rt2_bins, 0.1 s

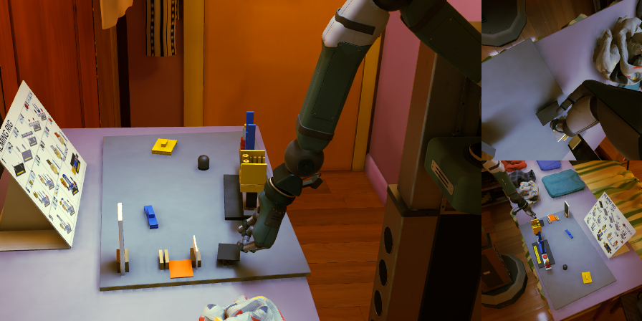R -14 -482 79, -62 -49 -62, 76 -15 -64, 5, tips 15 32 124, 16 61 126, 6 44 75. Base. Camera 1186 -639 885, -88 11 -46, 10 99 4

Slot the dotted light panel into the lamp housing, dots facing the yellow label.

0 127 130 128 132 139 150 241 128 128 128 128 128 128 128 128 128 128 128 128
